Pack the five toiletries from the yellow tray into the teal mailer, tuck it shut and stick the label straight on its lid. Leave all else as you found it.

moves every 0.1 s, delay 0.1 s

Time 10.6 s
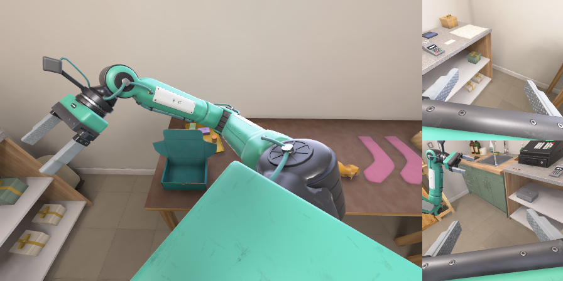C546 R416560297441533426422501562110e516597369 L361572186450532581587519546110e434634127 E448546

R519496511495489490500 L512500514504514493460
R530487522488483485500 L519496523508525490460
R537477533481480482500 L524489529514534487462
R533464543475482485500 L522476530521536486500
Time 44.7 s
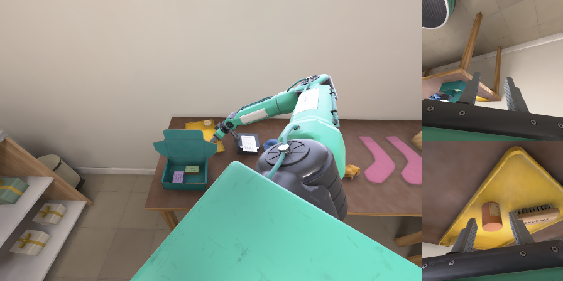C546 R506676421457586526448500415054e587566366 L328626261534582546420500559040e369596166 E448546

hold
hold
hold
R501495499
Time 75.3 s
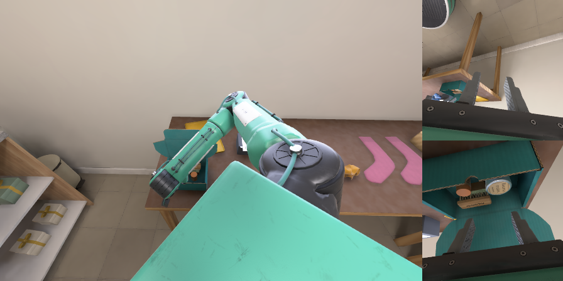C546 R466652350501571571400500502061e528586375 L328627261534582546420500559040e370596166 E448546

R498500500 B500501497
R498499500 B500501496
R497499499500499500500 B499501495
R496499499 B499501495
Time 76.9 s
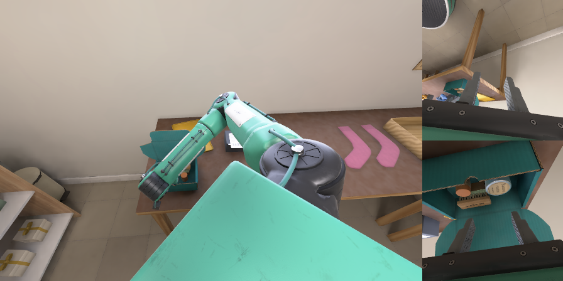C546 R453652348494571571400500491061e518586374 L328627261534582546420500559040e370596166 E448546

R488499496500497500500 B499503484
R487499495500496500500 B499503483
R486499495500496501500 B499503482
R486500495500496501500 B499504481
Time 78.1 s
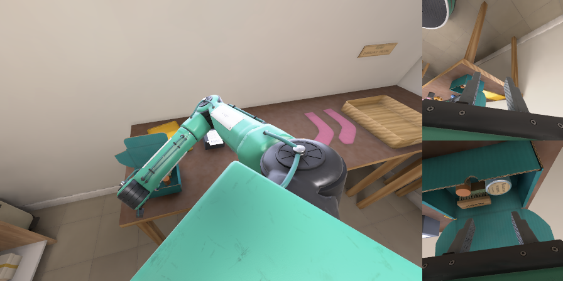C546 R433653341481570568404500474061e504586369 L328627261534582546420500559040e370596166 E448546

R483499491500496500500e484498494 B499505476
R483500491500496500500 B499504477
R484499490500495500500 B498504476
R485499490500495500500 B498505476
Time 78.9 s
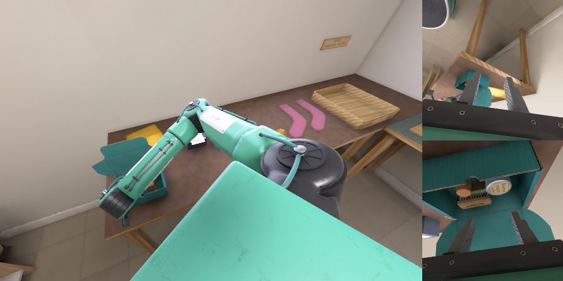C546 R418652332471571565408500460061e492587364 L328627261534582546420500559040e370596167 E448546

R485498488500495500500 B499505475
R485499487500495500500 B499505476
R485500488500495500500 B499505476
R485499487500495500500 B499504475
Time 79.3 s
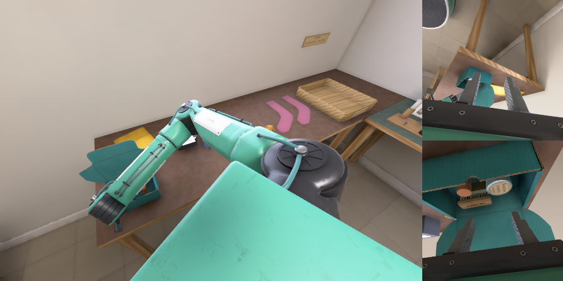C546 R411652327468571563411500454061e487586361 L328627261534582546420500559040e369596168 E448546

R486499487500495501500e488499492 B498505475
R486499487499495501500e488498492 B498505476
R486498486500495500500e488498492 B499505475
R487499486500495500500e488500491 B499504476
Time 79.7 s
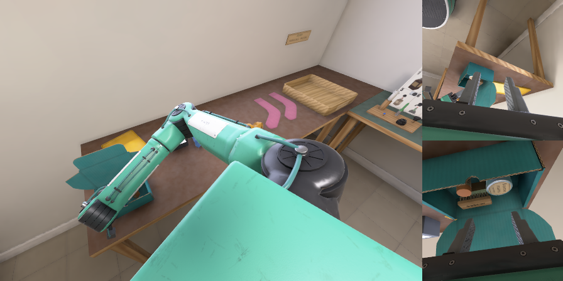C546 R403653321462571560415500447061e481586357 L329627261534582546420500559040e370596166 E448546

R487500487500495500500e489499492 B498505476
R488499486500495500500 B498505477
R488499485500495500500 B499505477
R489499485500495501500 B499504477
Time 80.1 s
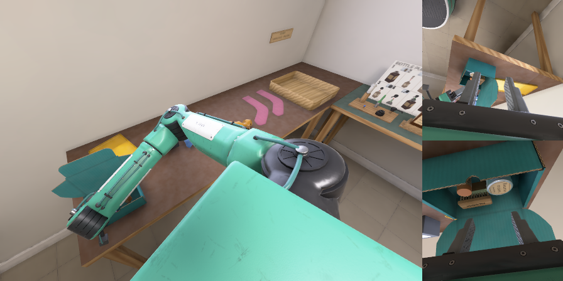C546 R397652314458571557420500440061e476586353 L329627261534582546420500559040e370596166 E448546

R489499487500495501500 B499504477
R489499487499496500500 B499504478
R490499486499496500500e490498491 B499504479
R491499485500496500500 B498504479
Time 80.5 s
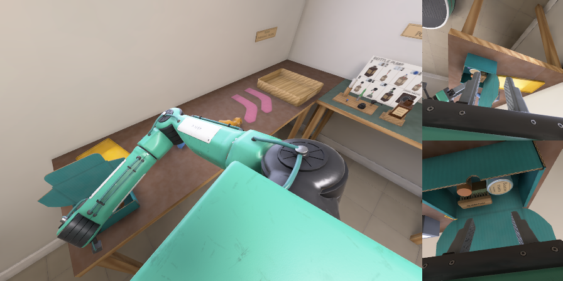C546 R392652309454571554424500435061e473587350 L329627262534582546420500559040e370596168 E448546

R491499486500496500500 B498505479
R491499487500496500500 B499504480
R491499487500496500500 B499504480
R492499488500496500500 B499504481
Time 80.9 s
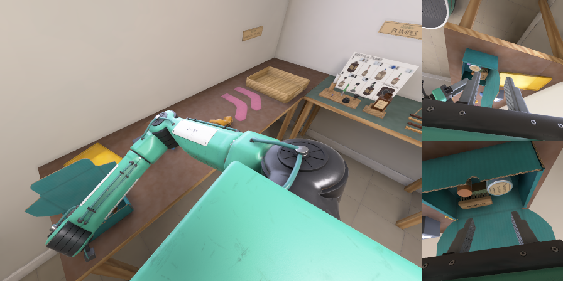C546 R387653302451571551428500430061e468587346 L329627262534582546420500559040e370597167 E448546

R493499488500496501500e493499493 B499504482
R494499488500496501500e493498493 B499503483
R494499488500497500500 B499503483
R495499489500497500500 B499503484
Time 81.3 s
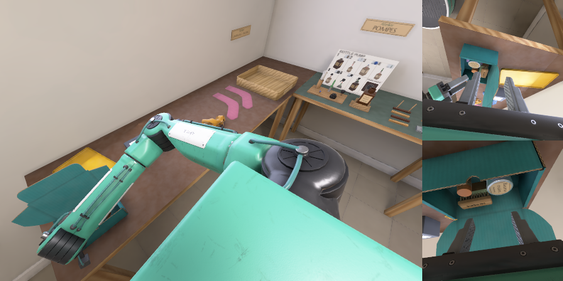C546 R383653297448571548433500426061e465586342 L329627262534582546420500559040e370596167 E448546

R495499489500497500500 B499503485
R495499489500497500500 B499503485
R495499490500497500500 B499503486
R496499491500497500500 B499503487
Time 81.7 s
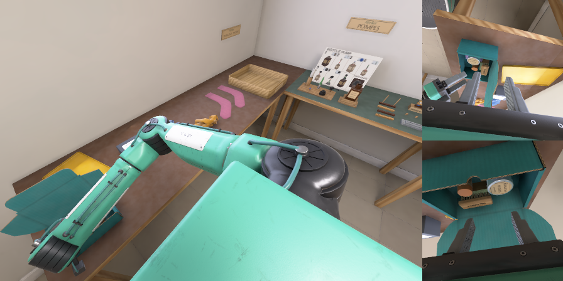C546 R380653292446571545436500423061e463587339 L329627262534582546420500559040e370596167 E448546

R497499491500497501500 B500502488
R497499491e495497495 B500502488
R497499493499498500500e495497495 B499502490
R498499494500498500500 B499502491
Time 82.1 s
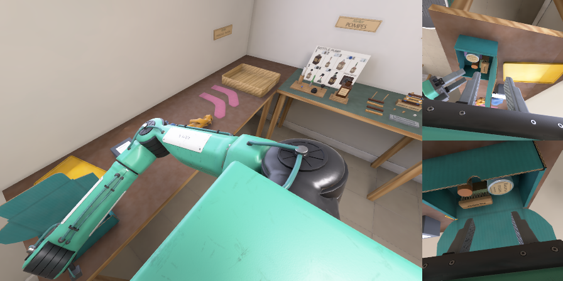C546 R378653288444570543439500421061e461587337 L329627262534582546420500559040e370596167 E448546

R499498493500498500500 B500502491
R499499494 B500501492
R498499496500499500500 B499501493
R499499496 B499501494
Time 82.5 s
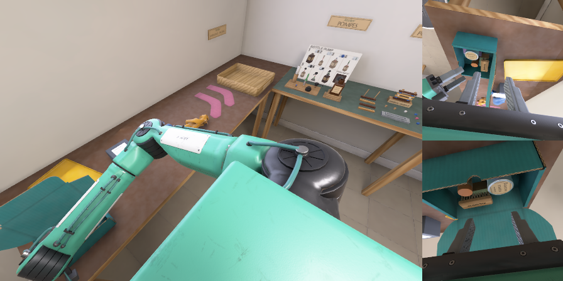C546 R376653285443571541441500419061e460587335 L329627262534582546420500559040e370596167 E448546

R500498496500499500500 B500501495
R500499497500499500500 B500501497
B500501497
R501499499
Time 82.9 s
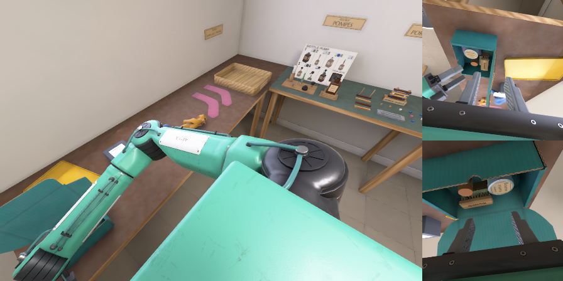C546 R375652283442571541442500418061e459587334 L329627262534582546420500559040e370596167 E448546

hold
hold
hold
E508500
E530499
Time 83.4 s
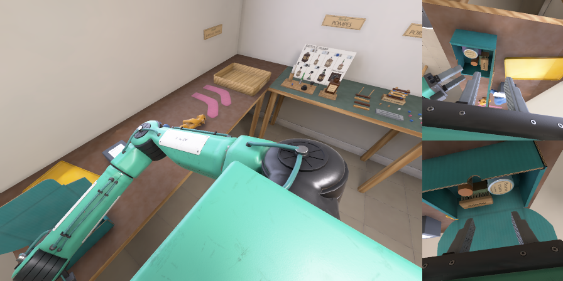C546 R375652283442571541442500418061e459587334 L329627262534582546420500559040e370596167 E448546

E562498
E595497
E620496
E634495
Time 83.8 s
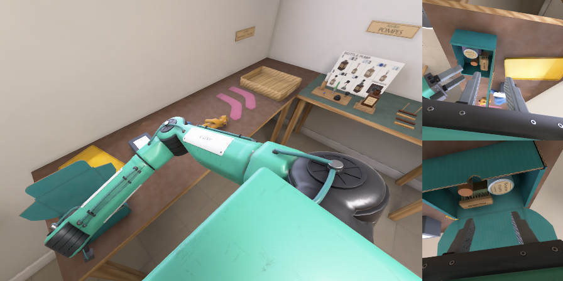C546 R390653309453571552426500433061e483587340 L340627298543582538434500575040e360597196 E461546

E632496
E616496
E587497
E551498
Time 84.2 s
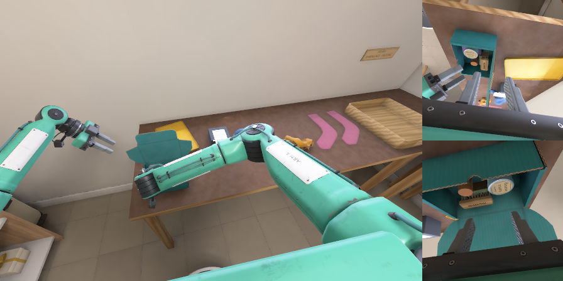C545 R450653356488571569401500483061e545587333 L402627374557582509485500599040e365597277 E493545

hold
hold
hold
hold
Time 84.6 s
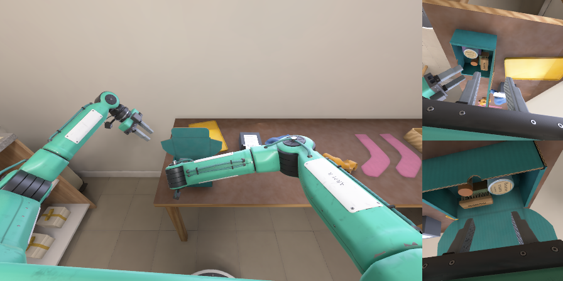C545 R473653363500571571400500500061e563587323 L429627389557582499503500600040e375597300 E503544

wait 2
Re500503499
Re504520493
Re507535486
Re506540482
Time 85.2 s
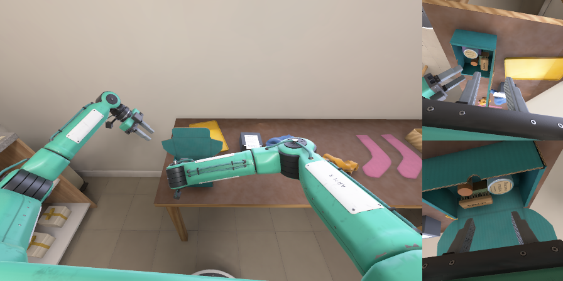C545 R473653363500571570400500501061e564591322 L430627389557582498503500600040e376597300 E503544

Re503539481
R501500499e501538479
Re499537477
Re496536475
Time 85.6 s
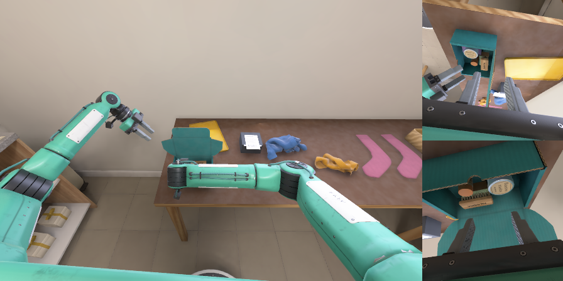C545 R473653363500571570400500501061e566608314 L430627389557582498503500600040e375597300 E503544

Re494534474
R502500499e491532473
Re489530472
Re491520481
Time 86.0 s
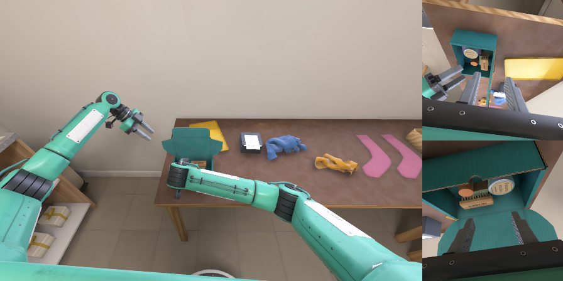C545 R474653363500571570400500501061e564623302 L430627389557582498503500600040e375597300 E503544

hold
R501499499
hold
hold
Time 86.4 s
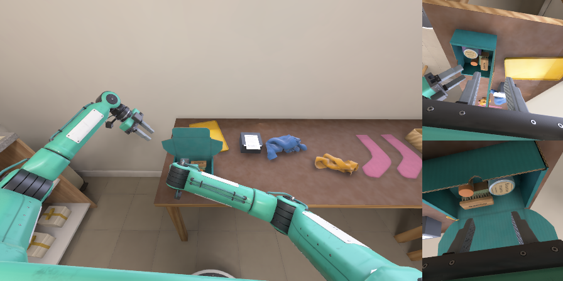C545 R474653363500571571400500501061e562628297 L430627389557582498503500600040e376597300 E503544

R507493500500494499479
R514487503499488499500
R524481507498480498500
R531476510498473498500
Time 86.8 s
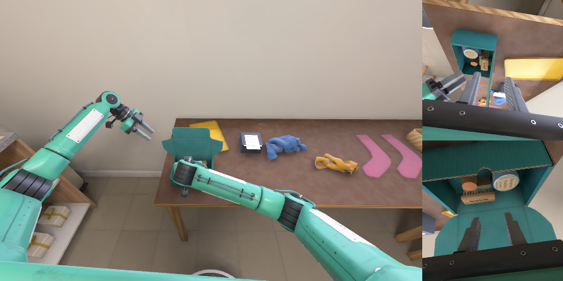C545 R478650364492572569401501488040e568627298 L430627389557582498503500600040e376597301 E503544

R536472512498470498500
R537472514497470497500e560464512
R538473517497469497500
R539476519497469498500
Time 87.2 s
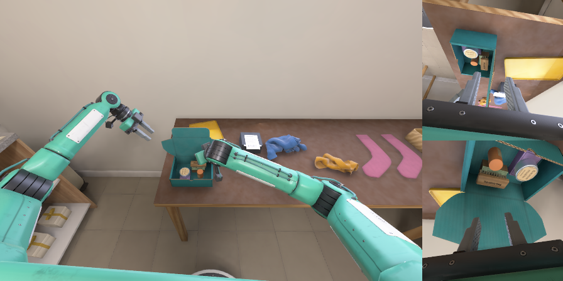C545 R493639370467575557416504445040e593616303 L429627389557582498503500600040e375597300 E503544

R537481520497470498500
R535486521497470497500
R530494520497470497500
R526500520498469498500 L501500499
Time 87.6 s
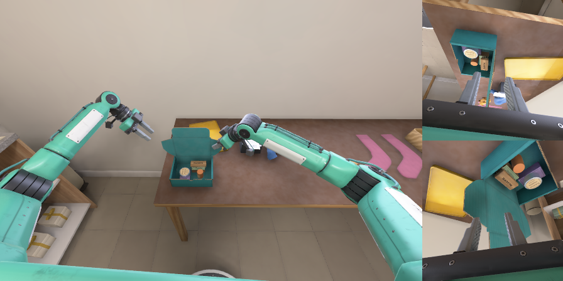C545 R508632379449579533450504414040e611599305 L429627389557582498503500600040e375597300 E503544

R522504518498469498500 L506507499
R519506515498471498500 L511514499
R514506510498477499500 L513517499
R510504506499484499500 L513515499501501500500
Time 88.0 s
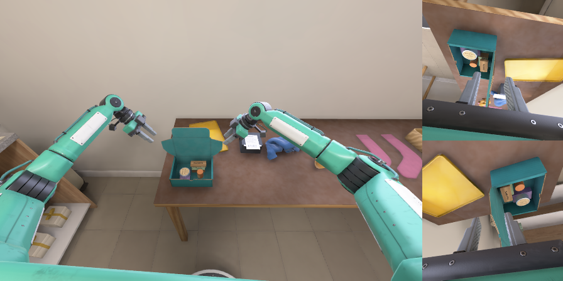C545 R518634387442581506491501400040e608594309 L432632389557582498503500600040e376599300 E503544

R505501502500492499500 L509508498
hold
L500499498
L500499499
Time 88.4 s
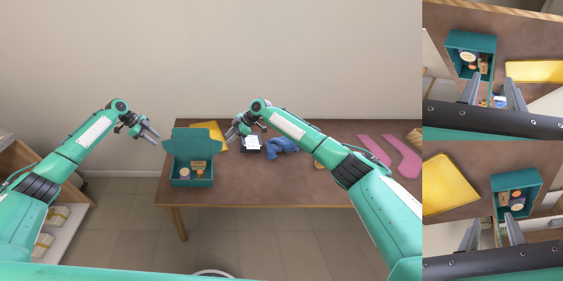C545 R519635389442582499502500400040e604593312 L435635389557582499504499600040e378601300 E503544

R500501499500500500492 L502500499500500500492
R495508496501502499500 L508507499501499500500
R489515493501503499500 L514515499501498499500
R485521494501503500500 L519522499501498499500
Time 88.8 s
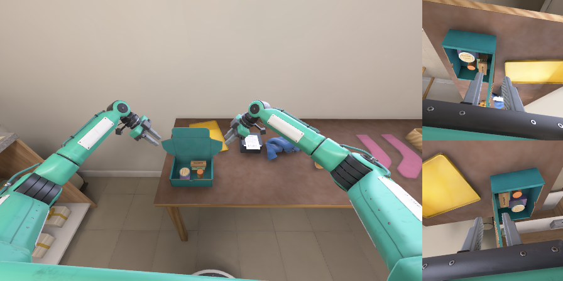C545 R518638388443582501500501400032e604594311 L437638389557582500503499600032e378602300 E503544

R482525497 L521525499
R485522499 L517521499
R490515499 L512514500
R496506499 L507507499
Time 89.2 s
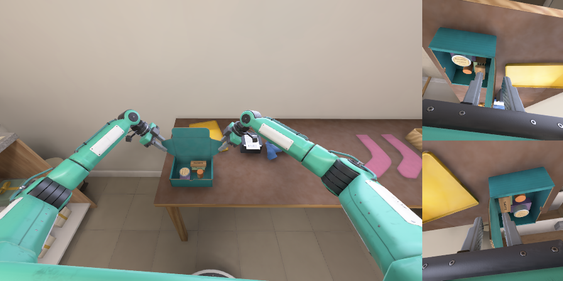C545 R510648387443582502498502400032e600599311 L445648389558581501501498600032e382607300 E503544

hold
hold
hold
hold
hold
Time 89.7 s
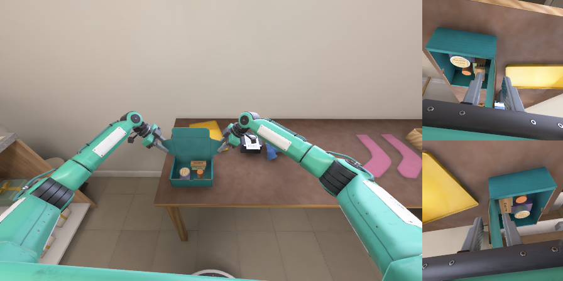C545 R510649387443582502498502400032e598600311 L446649389558581501501498600032e384608300 E503544

L501498499
L502498499
hold
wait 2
R501499499500500500468 L501498498501500500468
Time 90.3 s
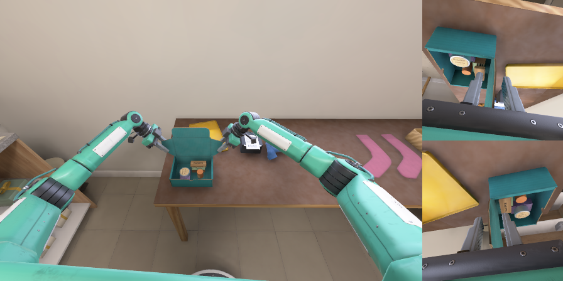C545 R510649387443582502498502400032e598600311 L446649389558581501501498600032e384608300 E503544

hold
L500499499500500500500
R500499498
R500499498500502500500 L501499498500497500500
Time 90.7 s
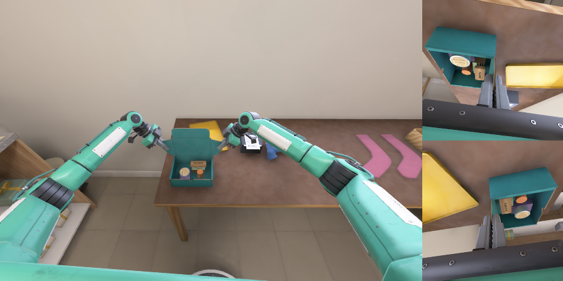C545 R510649387443582503498502400002e598600311 L446649389558581501501498600002e384608300 E503544

R500499497500505500500 L501499496500492500500
R500499496500509500500 L502499494500485499500
R499499494500514500500e510500495 L503499491500477499500
R499499492500520500500 L504499489500471499500
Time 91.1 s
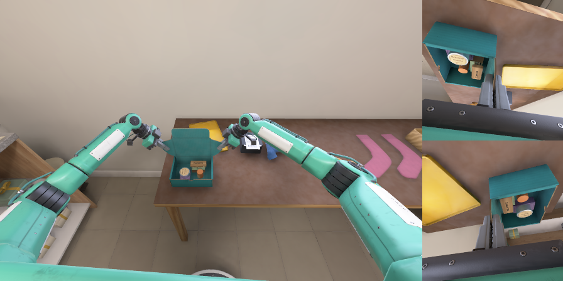C545 R510649386443582507490502400002e601601310 L446649388558581508488498599002e381609296 E503544

R498499491500524500500 L505499489500469499500
R497500491500528500500 L506499490500469499500
R495500491500532500500 L507499491499469499500
R494500491499534500500 L509499492499470499500
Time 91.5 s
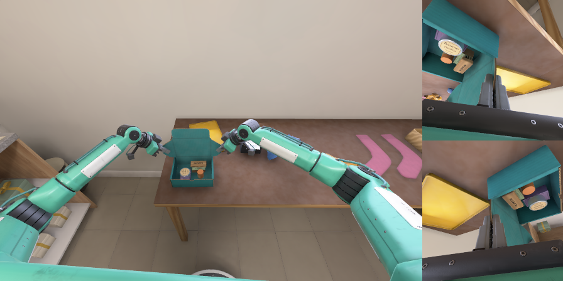C545 R509649384448582524461502408002e607602306 L447649385551581531451498587002e374612285 E503544

R493500492500534500500 L509499492500471499500
R491501492500534500500 L510499493500471499500
R491500493500533500500 L511499495499471499500
R490501495500533500500 L511499496500471499500
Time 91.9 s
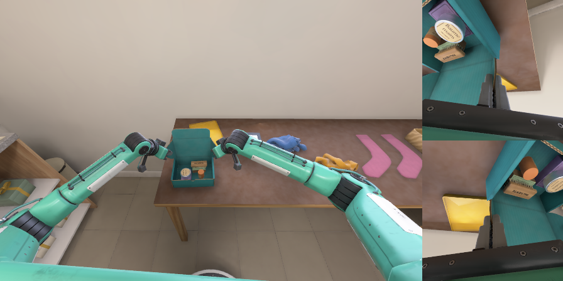C545 R506649380469581550416502445002e603609304 L450649381529580552413499550002e376618281 E503544

R490502496502533501500 L512499496501471499500
R491504494506530501500 L512501494505473498500e528522500
R492507491513524502500 L511504491511477497500
R495511488520516501500e487520486 L508508489518485497500
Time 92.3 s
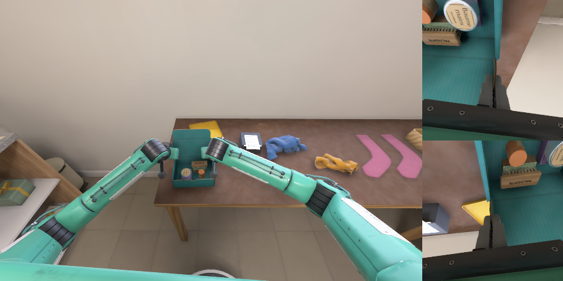C545 R501649378496578562400501492002e588617304 L454650380504577563400500507002e388628281 E503544

R499515485527508500500e500521481 L505512486525493497500
R501517486530501498500e507520479 L503515485529499499500
R502518488531497496500e507517480 L501517486530503500500
R502516491526497495500e504512485 L502515489525504501500
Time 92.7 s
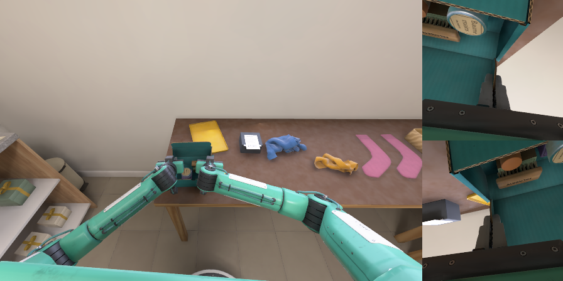C545 R500653373504554584400496507002e587626296 L455653376495554584400502492002e390638265 E503544

R502512493519497495500 L502511491517504501500
R501507496511499496500 L502507494509503501500
hold
R500501500501500498500
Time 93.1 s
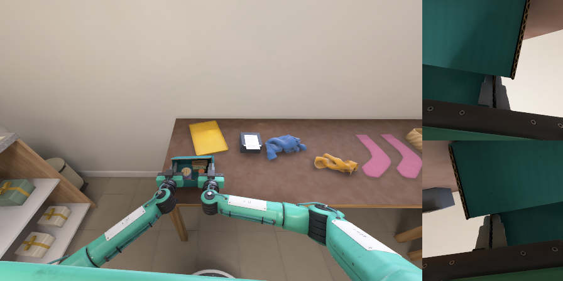C545 R500659370501523597400498501002e588630291 L455659372498522598400501498002e392643252 E503544

L503501497
hold
R499499500500501498540
R500498492500501498540
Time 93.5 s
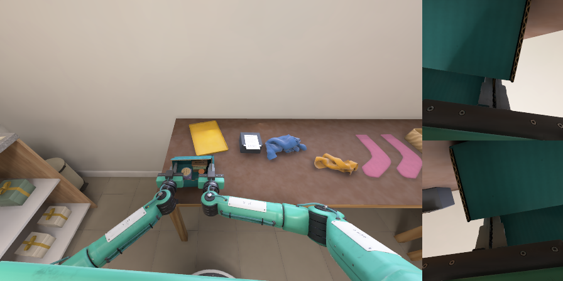C545 R500660369500521598400498501002e589631291 L455659372498520598400501498002e392643251 E503544

R500496483500500498540
R502491471499498496528e510500495
R505487463497496493500e517497496
R508484465494491487500e525490501
